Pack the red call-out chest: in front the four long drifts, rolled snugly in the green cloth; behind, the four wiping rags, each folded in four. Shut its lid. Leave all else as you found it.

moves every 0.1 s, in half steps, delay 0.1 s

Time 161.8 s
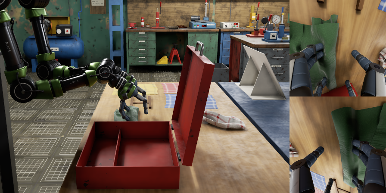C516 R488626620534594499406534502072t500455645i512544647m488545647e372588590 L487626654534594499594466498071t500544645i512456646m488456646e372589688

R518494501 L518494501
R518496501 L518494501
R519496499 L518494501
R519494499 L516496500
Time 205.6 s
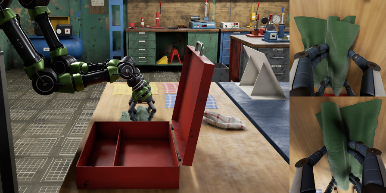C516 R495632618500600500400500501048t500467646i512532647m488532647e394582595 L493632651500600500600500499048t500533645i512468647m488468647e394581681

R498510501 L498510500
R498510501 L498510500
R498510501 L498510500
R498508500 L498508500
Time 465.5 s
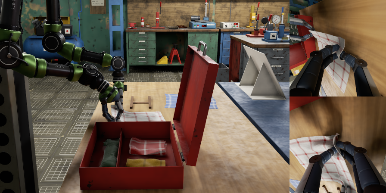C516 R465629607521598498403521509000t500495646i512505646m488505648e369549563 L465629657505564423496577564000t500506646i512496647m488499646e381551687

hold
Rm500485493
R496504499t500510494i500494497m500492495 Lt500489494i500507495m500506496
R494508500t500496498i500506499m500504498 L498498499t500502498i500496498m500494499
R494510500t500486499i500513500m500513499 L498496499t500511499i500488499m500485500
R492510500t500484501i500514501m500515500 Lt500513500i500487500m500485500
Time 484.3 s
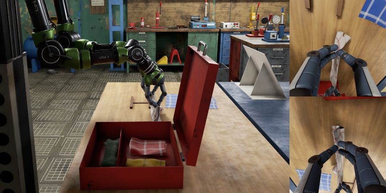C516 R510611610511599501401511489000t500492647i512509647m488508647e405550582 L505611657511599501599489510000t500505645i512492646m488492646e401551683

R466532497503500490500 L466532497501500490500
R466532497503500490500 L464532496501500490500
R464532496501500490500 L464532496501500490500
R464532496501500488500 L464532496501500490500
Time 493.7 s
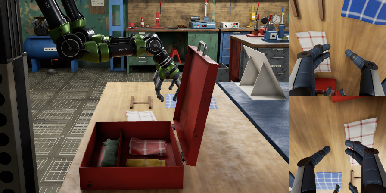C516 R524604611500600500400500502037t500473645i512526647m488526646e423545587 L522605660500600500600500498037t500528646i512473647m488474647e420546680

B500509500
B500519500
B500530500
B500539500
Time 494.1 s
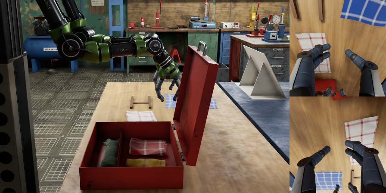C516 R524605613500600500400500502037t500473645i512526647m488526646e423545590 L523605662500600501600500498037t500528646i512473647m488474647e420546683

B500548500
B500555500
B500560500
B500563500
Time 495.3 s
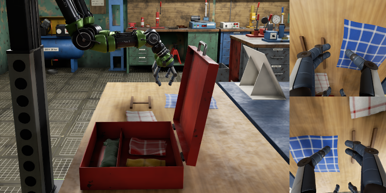C516 R524604686500600499400500502037t500473645i512526647m488526646e423545661 L522605735500600500600500499037t500528646i512473647m488474647e420546754

B500526500
B499516500
hold
hold
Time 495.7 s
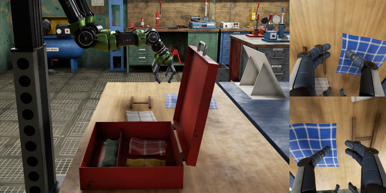C516 R523604698500600499400500502037t500473645i512526647m488526646e423545673 L522605747500600500600500499037t500528646i512473647m488474647e420546766

hold
hold
hold
hold
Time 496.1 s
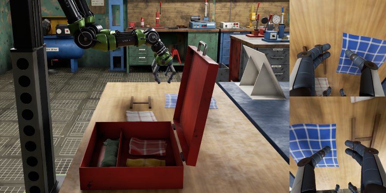C516 R523604696500600500400500502037t500473645i512526647m488526646e422545673 L522605746500600500600500499037t500528646i512473647m488474647e420546766

hold
hold
hold
hold
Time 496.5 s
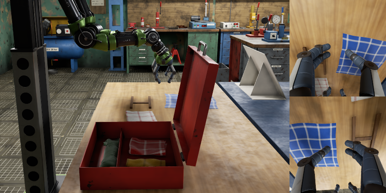C516 R523604698500600500400500502037t500473645i512526647m488526646e422545673 L522605747500600500600500499037t500528646i512473647m488474647e420546766

hold
R498498499
Re504504501 Le504504499
Re504510501 Le504510499
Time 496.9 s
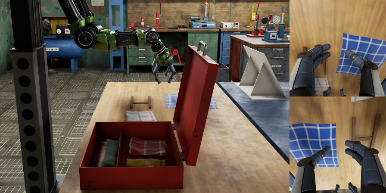C516 R523604697500600500400500502037t500473645i512526647m488526646e422545673 L522605746500600500600500499037t500528646i512473647m488474647e420546766

Re504516501 L498496501e504516499
Re504522501 L498496499e504522499
Re504526501 Le504526499
R498496499e504530501 Le504530499
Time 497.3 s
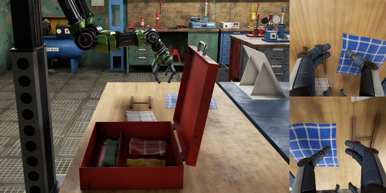C516 R523604697500600500400500502037t500473645i512526647m488526646e422547673 L522605747500600500600500499037t500528646i512473647m488474647e420548766

Re504534501 Le504534499
Re506538502 Le506538500
Re506542502 Le507542498
Re508546502 Le509546498
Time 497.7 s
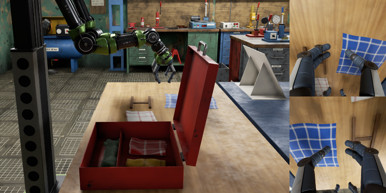C516 R523604697500600500400500502037t500473645i512526647m488526646e422553673 L522605747500600500600500499037t500528646i512473647m488474647e420554766

Re510548503 Le509548498
Re512550503 Le511550499
Re512550503 Le513550497
Re514550504 Le513550497
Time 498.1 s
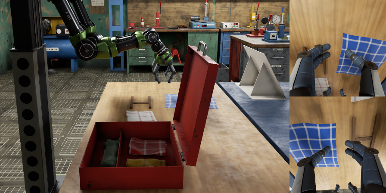C516 R523604697500600500400500502037t500473645i512526647m488526646e423560673 L522605747500600500600500499037t500528646i512473647m488474647e420561766

Re514550504 Le515550498
Re515550504 Le516550496
Re517550505 Le518550497
Re517550505 Le518550497
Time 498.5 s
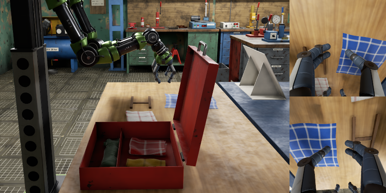C516 R523604697500600500400500502037t500473645i512526647m488526646e425569674 L522605746500600500600500499037t500528646i512473647m488474647e422570765

Re519548505 Le520548495
Re519546505 Le520548495
Re521546506 Le522546496
Re521546506 Le522546496
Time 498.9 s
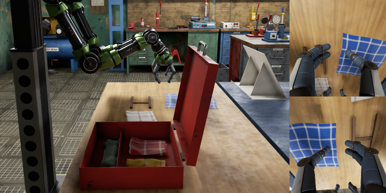C516 R523604697500600500400500502037t500473645i512526647m488526646e427577674 L522605746500600500600500499037t500528646i512473647m488474647e425578765

Re521546506 Le522546496
Re523544506 Le524544494
Re523544506 Le524544494
Re523542506 Le524542494
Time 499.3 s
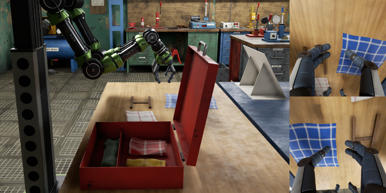C516 R523604697500600500400500502037t500473645i512526647m488526646e430584675 L522605747500600500600500499037t500528646i512473647m488474647e428586764

R498500499e521536506 Le524538496
Re519530505 Le520530495
Re515524504 Le518524497
Re514520504 L498500501e513520497
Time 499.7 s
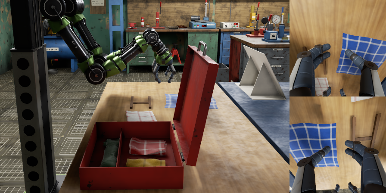C516 R523604697500600500400500502037t500473645i512526647m488526646e433591676 L522605746500600500600500499037t500528646i512473647m488474647e431592763

Le511516497
hold
hold
hold
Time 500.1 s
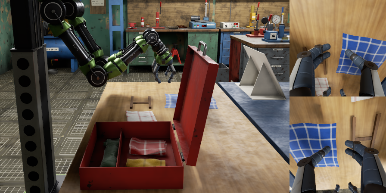C516 R523604697500600500400500502037t500473645i512526647m488526646e435594677 L522605747500600500600500499037t500528646i512473647m488474647e433595763

hold
R511506497 L514506495
R526512495 L531512494500502500500
R551520489500502500500 L559518489
R570526486500504500500 L580524487500504500500
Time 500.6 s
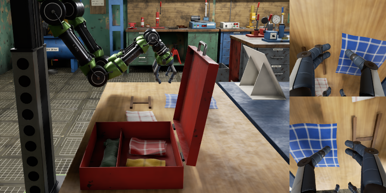C516 R525605697500600500400500502037t500473645i512526647m488526646e436593677 L524605746500600500600500498037t500528646i512473647m488474647e434595763

R583528483 L594528484
R586530482501504498500 L598530483500504500500
R586530482501504498500 L598530483
R586530482 L598528483499504498500
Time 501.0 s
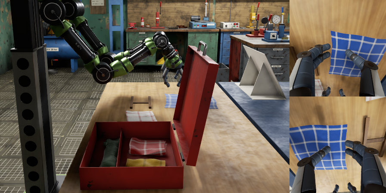C516 R537609694499600500400499504037t500473645i512526647m488526646e443589676 L538610744499600500600501497037t500528646i512473647m488474647e443589761

R586530482501504498500 L598528483499504498500
R583530483 L595528485499504498500
R573526485 L583524485501504498500
R557518489501502498500 L565518489
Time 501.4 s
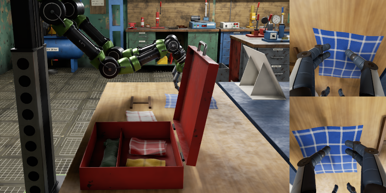C516 R551615692499600500400499506037t500472645i512526647m488526646e452581676 L554615741499600500600501494037t500528646i512473647m488474647e454579760

R533510493 L538510492
hold
L502500499
hold
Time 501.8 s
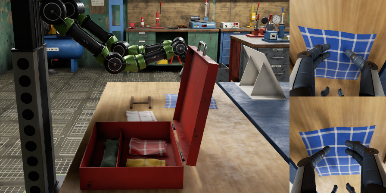C516 R559618690500600500400500507037t500472645i512526647m488526646e457576676 L563618740499600500600501493037t500528646i512473647m488474647e460571758

R498498499
hold
hold
hold
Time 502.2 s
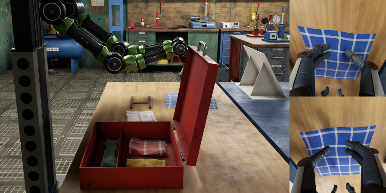C516 R559617690500600500400500507037t500472645i512526647m488526646e457576676 L563617740500600500600500493037t500528646i512473647m488474647e461571758

hold
hold
R498498501 L496496501
R498498501
hold
L498498501
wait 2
R498508501 L498508501
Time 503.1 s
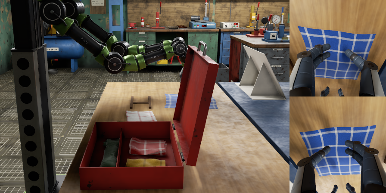C516 R559617690500600500400500507037t500472645i512526647m488526646e457576676 L563617740500600500600500493037t500528646i512473647m488474647e460571758

R498520501 L496520501
R498536501 L495538503
R498548501 L495550503
R498558501500498500500 L495558503500498500500
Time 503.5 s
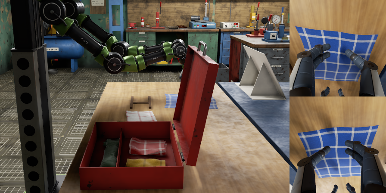C516 R559621690500600500400500507037t500472645i512526647m488526646e457576676 L563621740500600500600500493037t500528646i512473647m488474647e460572758

R498560501 L496560501
R498552501 L496552501
R496540501 L496540499
R496524499 L498524501
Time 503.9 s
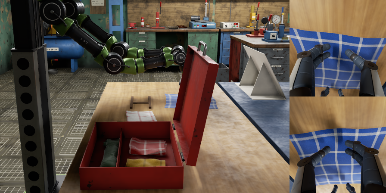C516 R559630691500600500400500506037t500472645i512526647m488526646e456577676 L562630740499600500600501494037t500528646i512473647m488474647e460572759

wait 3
L496498499
R498498501
R498500501
R498502501 L498500499
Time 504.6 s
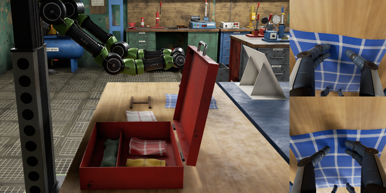C516 R559633691500600500400500506037t500472645i512526647m488526646e456577676 L562633740500600500600500494037t500528646i512473647m488474647e460572759

R498504499 L498504501
R498506499 L498508501
R498508499 L498510501
R498510499 L496510499
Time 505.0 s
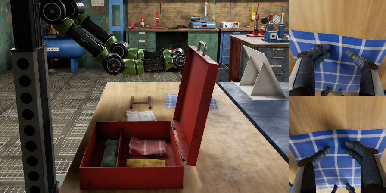C516 R559634691500600500400500506037t500472645i512526647m488526646e456577676 L562634740500600500600500494037t500528646i512473647m488474647e460572759

R496510499 L496508499
R496508501 L496508499
R496508501
hold
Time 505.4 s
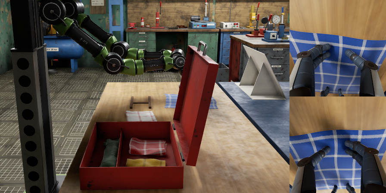C516 R559635691500600500400500506036t500472645i512526646m488526646e456577676 L562635740500600500600500494037t500528646i512473647m488474647e460572759

Rm500501501
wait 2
Rt500505500i500496501m500496501 Lt500495500i500505500m500505500
hold
Lt500495500
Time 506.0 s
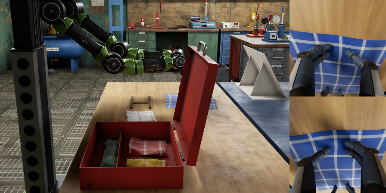C516 R559635691500600500400500506035t500473645i512525646m488526646e457577676 L562635740500600500600500494036t500527645i512474646m488474646e460572758

Rt500505500i500495500m500495500 Lt500495500i500505500m500505500
Rt500505500i500495500m500495500 L498508501t500495500m500505500
Ri500495500m500495500 Lt500495500i500504500
Rt500505500i500495500m500495500 Lt500495500i500504500m500504500
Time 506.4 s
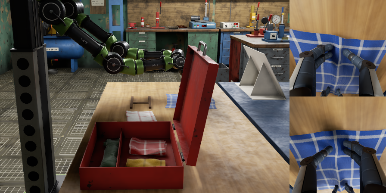C516 R559635691500600500400500506024t500480645i512521646m488521646e457577676 L562635740500600500600500494024t500521645i512479646m488480646e460572758

Rt500505500i500496500m500495500 L496508501t500496500i500504500m500504500
Ri500496500 Lt500496500i500504500m500504500
Rt500505500i500496500m500496500 Lt500496500i500504500m500504500
Rt500505500i500496500m500496500 Lt500496500i500504500m500504500
